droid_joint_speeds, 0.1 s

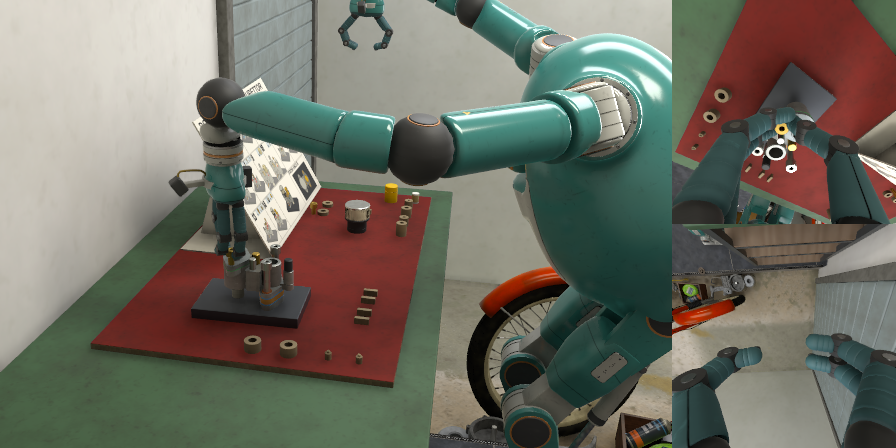R joints 111 85 -60 57 90 -112 -2, 541 -526 297, 1 0 -100, 100 1 1, 42, tips 0 -30 129, 12 29 130, -12 29 130. L joints 94 70 -55 64 -94 96 -40, 615 401 129, 1 -1 -100, 56 -83 1, 0, tips 0 10 144, 12 4 141, -12 -13 146. Torso joints 394. Base. Camera 261 1387 610, 16 -91 -39, -98 -19 2

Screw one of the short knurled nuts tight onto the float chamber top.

[0.00, 0.00, 0.00, 0.00, 0.00, 0.00, 0.00, 0.67, 0.000, 0.000, 0.000, 0.000, 0.000, 0.000, 0.000, 0.000, 0.000, 0.00, 0.00, 0.00, -0.02, 0.02, -0.01, -0.85, 1.00, 0.000, 0.000, 0.000, 0.000, 0.000, 0.000, 0.000, 0.000, 0.000, 0.000, 0.000, 0.000, 0.00]
